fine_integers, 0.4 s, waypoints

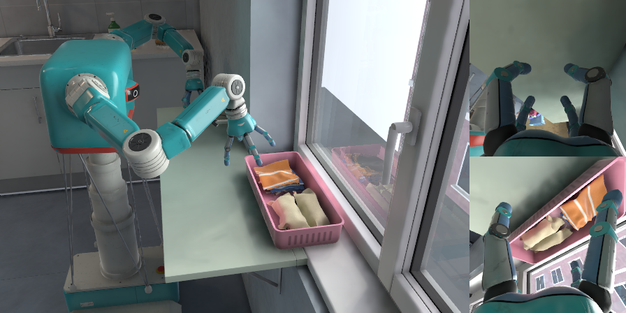R 498 -390 189, 28 0 -96, 95 15 28, 126, tips 0 -73 123, 92 0 112, 0 73 123, -96 0 108. L 371 246 88, -1 -35 -94, 85 49 -19, 69, tips 0 41 123, 42 0 123, 0 -41 123, -41 0 123. Base. Camera 305 -1492 768, 12 88 -47, 99 -14 -1
49775,-38982,18896,18976,22097,2708,12610,0,-7293,12329,9197,0,11223,0,7257,12309,-9597,0,10839,37083,24570,8823,14269,25694,-4680,6928,0,4128,12285,4160,0,12285,0,-4141,12283,-4138,0,12312,0,0,0

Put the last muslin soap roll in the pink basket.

43460,-33301,20862,17676,22493,3100,12610,0,-7289,12269,9582,0,10838,0,7313,12301,-9626,0,10814,37086,24568,8873,14266,25687,-4672,6958,0,4147,12286,4193,0,12288,0,-4158,12268,-4172,0,12315,-4,-1,0
